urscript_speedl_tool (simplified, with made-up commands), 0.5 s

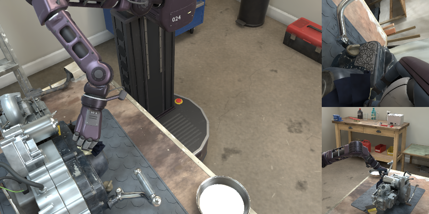R -211 678 483, -44 89 -8, 17 -1 -99, 0, tips 12 31 104, 14 44 104, 5 36 57, -8 35 51, -18 33 46. Camera 851, -1 74 68, 100 1 0

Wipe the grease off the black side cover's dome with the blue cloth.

speedl(in_tool([0.011, 0.009, -0.029, 0.00, 0.00, 0.00]), a=5)
rq_move(255)
set_thumb([0.000, 0.000, 0.000])
set_index([0.000, 0.000, 0.000])
set_middle([0.000, 0.000, 0.000])
set_ring([0.000, 0.000, 0.000])
set_little([0.000, 0.000, 0.000])
